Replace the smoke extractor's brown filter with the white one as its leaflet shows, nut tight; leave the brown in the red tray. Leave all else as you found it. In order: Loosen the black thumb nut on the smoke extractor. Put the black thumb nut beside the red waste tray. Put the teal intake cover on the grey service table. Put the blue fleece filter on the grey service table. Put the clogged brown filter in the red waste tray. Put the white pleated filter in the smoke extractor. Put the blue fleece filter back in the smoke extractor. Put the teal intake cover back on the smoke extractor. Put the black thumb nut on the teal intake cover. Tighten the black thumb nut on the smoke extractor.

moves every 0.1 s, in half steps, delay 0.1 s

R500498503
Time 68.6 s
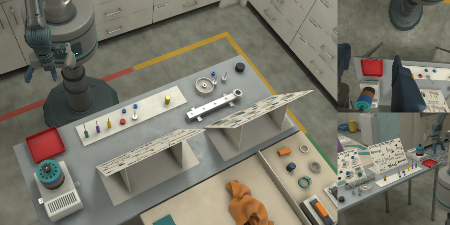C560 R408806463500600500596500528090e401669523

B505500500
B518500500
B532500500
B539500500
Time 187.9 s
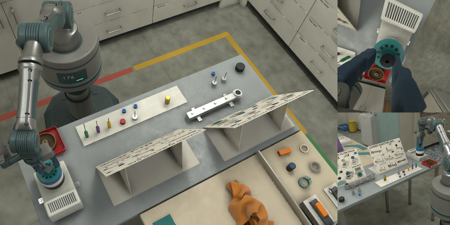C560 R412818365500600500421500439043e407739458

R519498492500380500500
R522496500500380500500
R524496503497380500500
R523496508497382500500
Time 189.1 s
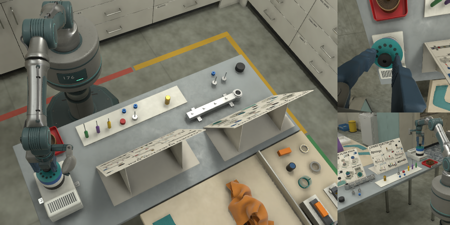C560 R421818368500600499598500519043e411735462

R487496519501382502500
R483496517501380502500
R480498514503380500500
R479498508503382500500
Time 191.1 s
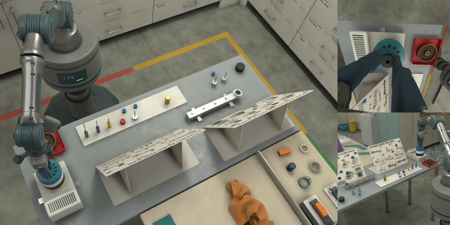C560 R415818371499600500487500599028e408732463

R516498499499620498500
R514498495499620498500
R511498492499618498500
R509498491499618498500
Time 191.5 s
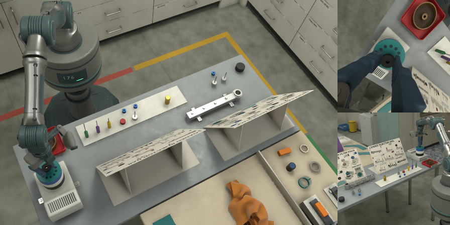C560 R418819370499600501569500572028e410734462

R506498488497620500500
R504498488497620500500
R499498488497620500500
R495498489497620500500
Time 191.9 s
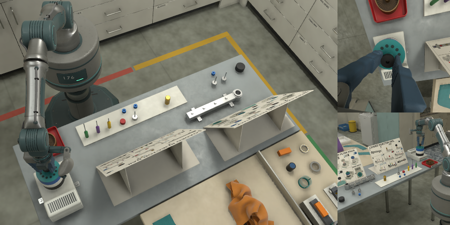C560 R419819367500600501600500491028e410737460

R493498490498618501500
R490498492498618501500
R487498495498620501500
R486498498498620501500
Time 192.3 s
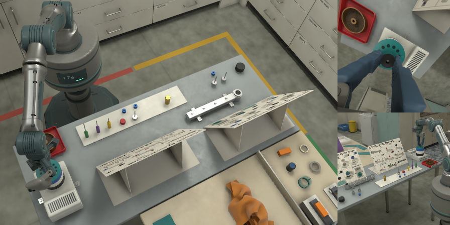C560 R417819364500600501555500417028e409740458

R484498501498620501500
R485498506501618502500
R486498508501618502500
R488498511501618502500
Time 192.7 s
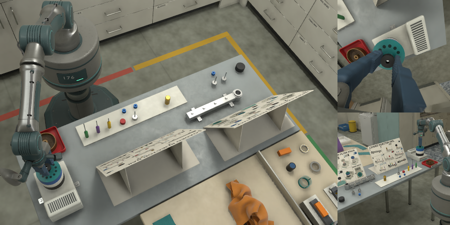C560 R414819364501600500469500405028e408740458

R490498514501612502500
R495498511501570502500
R497498507501524502500
hold
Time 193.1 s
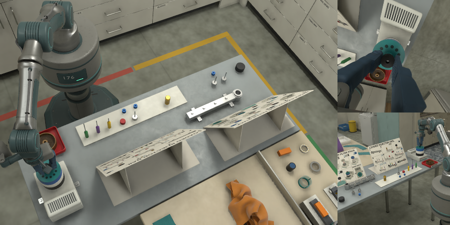C560 R412819365500600500413500451028e407738459

R500498503500500500500
hold
hold
R500498503500500500514
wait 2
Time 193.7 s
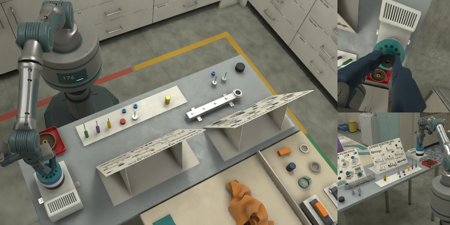C560 R412819365500600500412500452028e407738459

hold
R501496502500492500500
R503496493500450500500
R504496485498406501500
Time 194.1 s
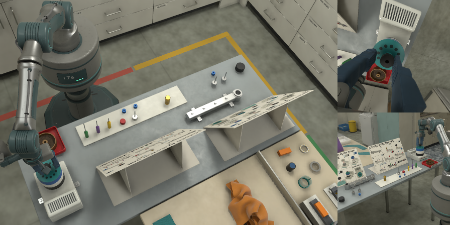C560 R412819365500600500413500450043e407738459

R511498488498384501500
R517498493500380500500
R523496498500380500500
R524498503498380501500
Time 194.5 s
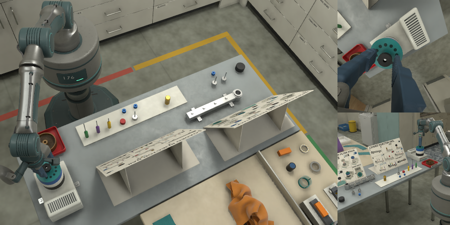C560 R414819362500600500474500403043e408742456

R523496508497380500500
R519496513499382498500
R517496517500382500500
R517498520500380500500
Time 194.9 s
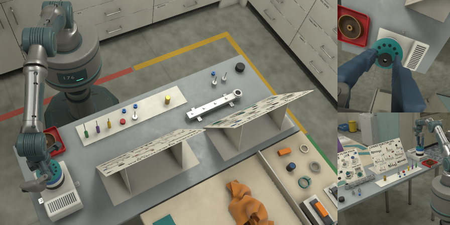C560 R418818363500600500559500420043e410741457

R510496522500380500500
R506496525500382500500
R500496524500382500500
R496498525502380499500
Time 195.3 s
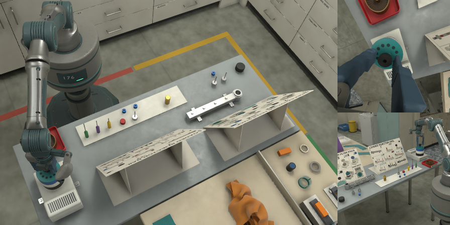C560 R421819367499600500600501496043e411736460

R490498521502380499500
R487498519500382500500
R484496516500382500500
R482496513500380500500
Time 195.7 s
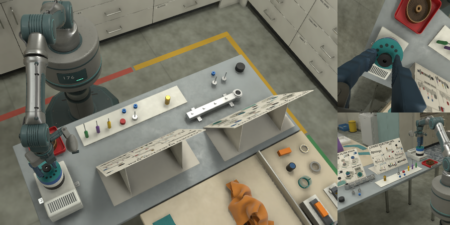C560 R419819371500600500565500576043e410732464

R479498508501380502500
R478498503501382502500
R479496498501382502500
R481496494500380500500
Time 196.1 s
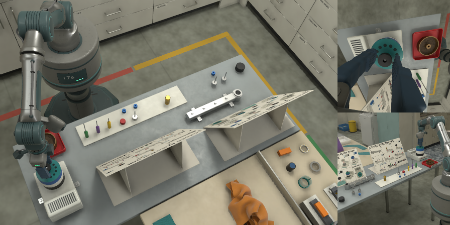C560 R414819372500600500482500598043e408730465

R489498488500380500500
R497500485500390503460
R500498490500432503460
R502496499500476500460
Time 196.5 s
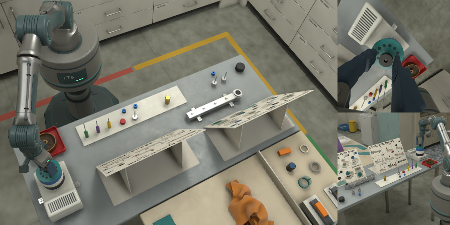C560 R412819369500600500413500549043e406733462

R500496503500496500460
hold
hold
R501498504498510501500
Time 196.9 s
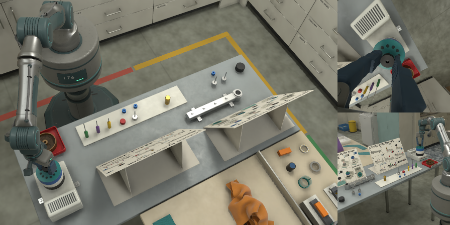C560 R412819369500600501408500539029e406734461

R504498509498552501500
R509498513500596500500
R512498514500616497500
R514498510499618498500
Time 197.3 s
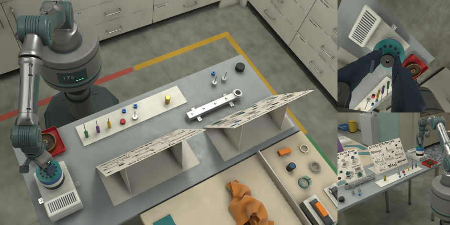C560 R413819370499600500428500570029e407733463

R515498507499618498500
R515498504499620498500
R516498501499620498500
R515498497499618498500
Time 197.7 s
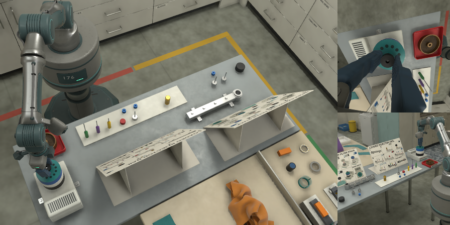C560 R416819371499600500509500600029e409732463

R514498495499618498500
R511498492499620498500
R508498490499620498500
R505498489497620500500
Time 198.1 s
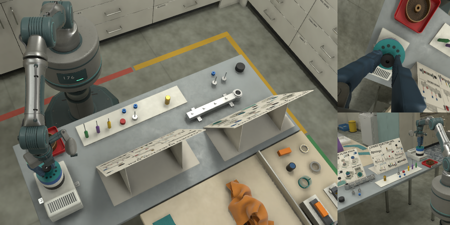C560 R418819369500600501583500555029e410734462

R502498489497620500500
R499498488497618500500
R495498489498618501500
R491498491498620501500
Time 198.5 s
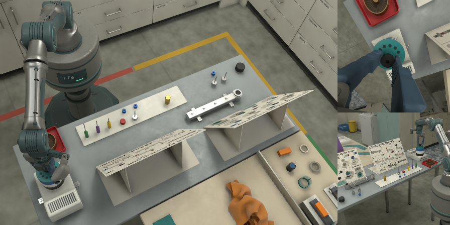C560 R419819366500600500595500469029e410738459

R488498494498620501500
R488498496500620500500
R486498500500620500500
R485498503498620501500
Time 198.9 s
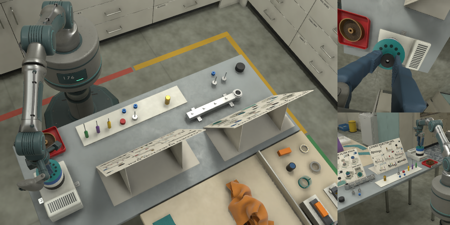C560 R417819364501600500535500406029e409740458

R485498506501618502500
R487498509501618502500
R489498512501618502500
R490498514501612502500
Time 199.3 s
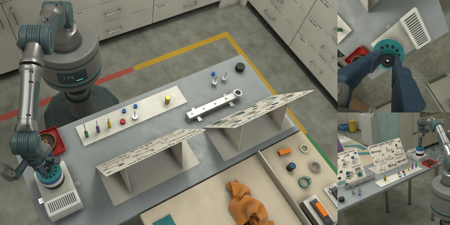C560 R413819364501600500449500414029e407739458

R495498511501570502500
R499498506501524502500
hold
R501498504500500500500
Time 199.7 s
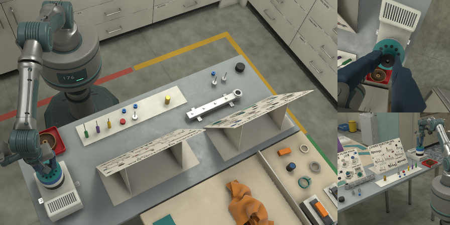C560 R412819365500600500412500452029e407738459

hold
R500498503500500500514
hold
hold
hold
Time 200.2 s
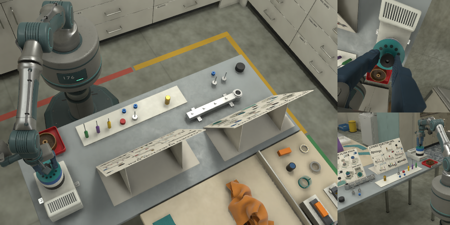C560 R412819365500600500412500452043e407738459

R501496502500492500500
R503496493500450500500
R504496485500406500500
R512498486500384500500
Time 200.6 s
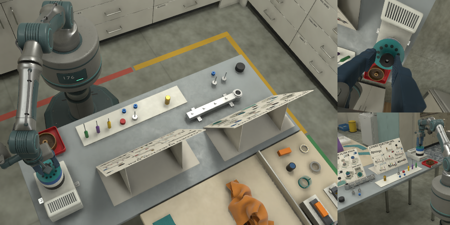C560 R412819365500600500421500439043e407739458

R519498492498380501500
R522498500497380500500
R522496504499380498500
R523496508500382500500
